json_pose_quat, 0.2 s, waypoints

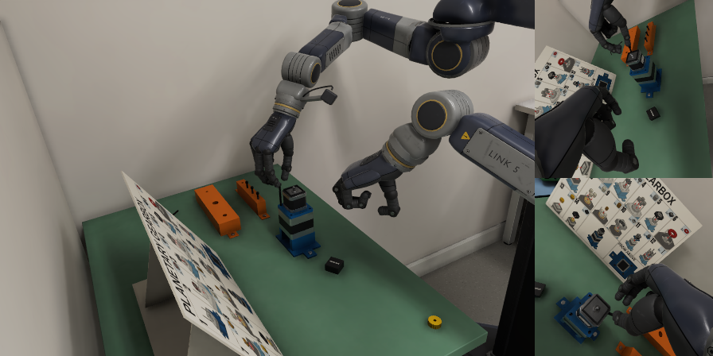R 504 -273 167, -4 4 -100, 96 26 -3, 14, tips 15 32 124, 24 61 125, 6 61 125, -10 40 66, -21 39 60. L 437 -56 170, 0 0 -100, -57 82 0, 27, tips 16 -18 107, 16 -76 108, 6 -44 74, -10 -40 66, -22 -39 60. Base. Camera 845 470 607, -34 -81 -47, -90 43 -9
{"right": {"position": [0.504, -0.273, 0.167], "rotation": [0.026, -0.607, -0.795, -0.004], "gripper": 0.014, "thumb": [0.015, 0.032, 0.124], "index": [0.024, 0.061, 0.125], "middle": [0.006, 0.061, 0.125], "ring": [-0.010, 0.040, 0.066], "little": [-0.021, 0.039, 0.060]}, "left": {"position": [0.437, -0.056, 0.170], "rotation": [0.001, 0.301, -0.954, -0.001], "gripper": 0.027, "thumb": [0.016, -0.018, 0.107], "index": [0.016, -0.076, 0.108], "middle": [0.006, -0.044, 0.074], "ring": [-0.010, -0.040, 0.066], "little": [-0.022, -0.039, 0.060]}, "base": [0.000, 0.000, 0.000]}

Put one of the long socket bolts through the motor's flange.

{"right": {"position": [0.500, -0.277, 0.171], "rotation": [0.011, -0.606, -0.795, -0.040], "gripper": 0.018, "thumb": [0.015, 0.030, 0.124], "index": [0.024, 0.063, 0.125], "middle": [0.006, 0.063, 0.125], "little": [-0.022, 0.040, 0.058]}, "left": {"position": [0.437, -0.056, 0.171], "rotation": [0.001, 0.296, -0.955, 0.000], "gripper": 0.028, "little": [-0.021, -0.039, 0.060]}, "base": [-0.001, -0.001, 0.000]}
